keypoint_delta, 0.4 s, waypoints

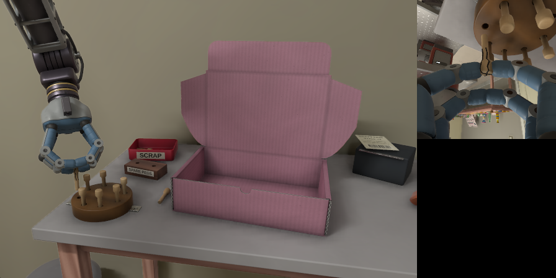R -254 259 575, 28 80 -53, 89 0 46, 6, tips 17 -11 129, 18 12 130, -18 5 129, -18 -5 129. Camera 1130, 0 31 95, 100 -1 0

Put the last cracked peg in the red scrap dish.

R501490499505500503494500497t501514491i500477484m500480485r500521485
